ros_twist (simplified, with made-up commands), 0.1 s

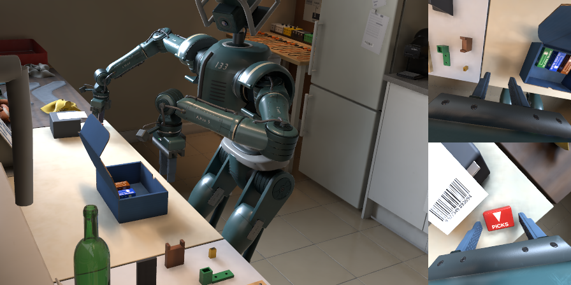R 315 -614 786, 9 -7 -99, -58 -82 1, 80. L 396 271 962, 0 0 -100, -1 -100 0, 40. Base. Camera 954 1457 1602, -47 -80 -38, -87 48 6

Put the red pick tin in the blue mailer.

right_twist: {linear: {x: 0.004, y: 0.002, z: -0.006}, angular: {x: 0.00, y: 0.00, z: 0.00}}
right_gripper: {position: 0.080}
left_twist: {linear: {x: 0.000, y: 0.000, z: 0.000}, angular: {x: 0.00, y: 0.00, z: 0.00}}
left_gripper: {position: 0.040}
cmd_vel: {linear: {x: 0.000, y: 0.000}, angular: {z: 0.00}}
